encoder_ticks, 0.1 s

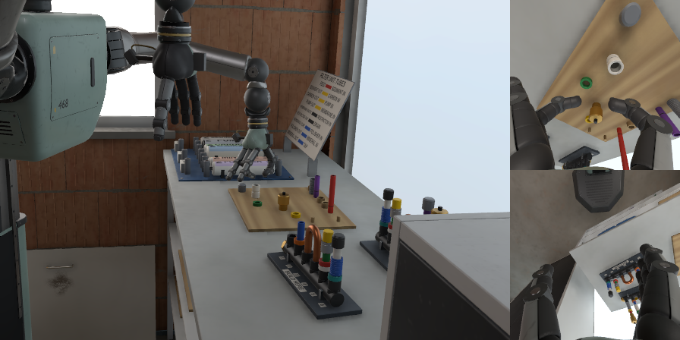R joints 141 25 -103 127 -68 42 104, 361 -65 361, 0 0 -100, 0 100 0, 126, tips 0 -75 145, 23 74 147, 0 74 147, -23 74 147. L joints 100 90 -111 94 -74 6 -29, 407 572 87, 9 -12 -99, 53 85 -5, 36, tips 0 28 129, 23 -103 129, 0 -26 131, -23 -102 129. Torso joints 801. Base. Camera 711 -1074 573, -18 95 -27, 98 20 4
3656,2335,875,3487,1272,2531,3234,126,0,-75,145,23,74,147,0,74,147,-23,74,147,3184,3076,789,3113,1212,2111,1723,36,0,28,129,23,-103,129,0,-26,131,-23,-102,129,801,0,0,2048

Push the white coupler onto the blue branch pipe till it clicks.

3656,2335,874,3487,1272,2531,3234,126,0,-75,145,23,74,147,0,74,147,-23,74,147,3166,3090,789,3061,1223,2126,1668,36,0,28,129,23,-102,130,0,-27,131,-23,-103,129,801,0,0,2048
